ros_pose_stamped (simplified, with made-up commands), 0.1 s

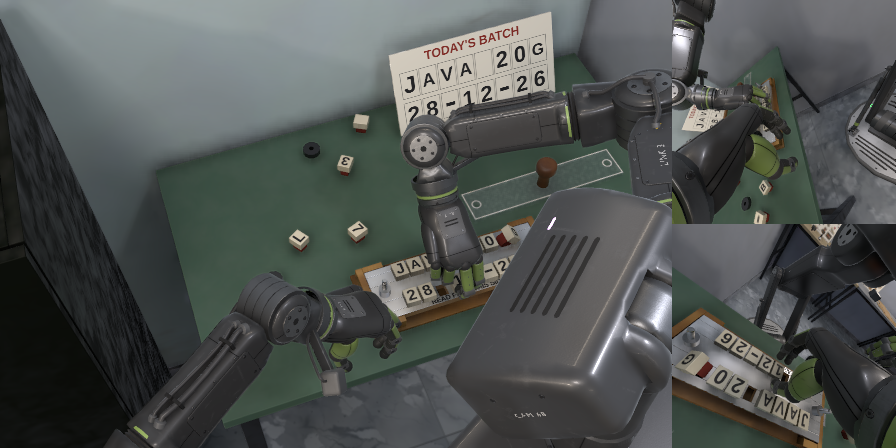R 336 -277 55, -1 -1 -100, -88 47 1, 31, tips 15 24 124, 24 70 125, 6 70 125, -10 40 63, -21 39 59. L 325 -56 126, 1 0 -100, 30 95 0, 38, tips 15 -21 125, 24 -73 126, 6 -73 126, -10 -40 66, -21 -40 59. Base. Camera -29 304 1130, 43 -40 -81, -73 -68 -5
right_pose: {position: {x: 0.3357, y: -0.2772, z: 0.0550}, orientation: {x: 0.516, y: -0.856, z: 0.001, w: 0.006}}
right_gripper: {position: 0.0314}
right_thumb: {thumb_x: 0.0151, thumb_y: 0.0237, thumb_z: 0.1242}
right_index: {index_x: 0.0242, index_y: 0.0699, index_z: 0.1253}
right_middle: {middle_x: 0.0062, middle_y: 0.0702, middle_z: 0.1252}
right_ring: {ring_x: -0.0097, ring_y: 0.0401, ring_z: 0.0634}
right_little: {little_x: -0.0212, little_y: 0.0390, little_z: 0.0591}
left_pose: {position: {x: 0.3252, y: -0.0560, z: 0.1264}, orientation: {x: 0.151, y: 0.988, z: 0.002, w: 0.003}}
left_gripper: {position: 0.0377}
left_thumb: {thumb_x: 0.0145, thumb_y: -0.0207, thumb_z: 0.1246}
left_index: {index_x: 0.0239, index_y: -0.0732, index_z: 0.1256}
left_middle: {middle_x: 0.0062, middle_y: -0.0735, middle_z: 0.1256}
left_ring: {ring_x: -0.0102, ring_y: -0.0404, ring_z: 0.0662}
left_little: {little_x: -0.0212, little_y: -0.0396, little_z: 0.0592}
base: {forward: 0.0000, left: 0.0000, turn_left: 0.000}

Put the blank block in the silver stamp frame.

right_pose: {position: {x: 0.3611, y: -0.2887, z: 0.0789}, orientation: {x: 0.445, y: -0.895, z: -0.002, w: -0.005}}
right_gripper: {position: 0.0324}
right_thumb: {thumb_x: 0.0152, thumb_y: 0.0226, thumb_z: 0.1242}
right_index: {index_x: 0.0241, index_y: 0.0709, index_z: 0.1253}
right_middle: {middle_x: 0.0062, middle_y: 0.0712, middle_z: 0.1252}
right_ring: {ring_x: -0.0097, ring_y: 0.0401, ring_z: 0.0654}
right_little: {little_x: -0.0210, little_y: 0.0396, little_z: 0.0586}
left_pose: {position: {x: 0.3253, y: -0.0560, z: 0.1264}, orientation: {x: 0.151, y: 0.988, z: 0.001, w: 0.003}}
left_gripper: {position: 0.0381}
left_thumb: {thumb_x: 0.0147, thumb_y: -0.0205, thumb_z: 0.1247}
left_index: {index_x: 0.0232, index_y: -0.0735, index_z: 0.1256}
left_middle: {middle_x: 0.0062, middle_y: -0.0738, middle_z: 0.1256}
left_ring: {ring_x: -0.0102, ring_y: -0.0404, ring_z: 0.0663}
left_little: {little_x: -0.0215, little_y: -0.0396, little_z: 0.0584}
base: {forward: 0.0000, left: 0.0001, turn_left: 0.000}
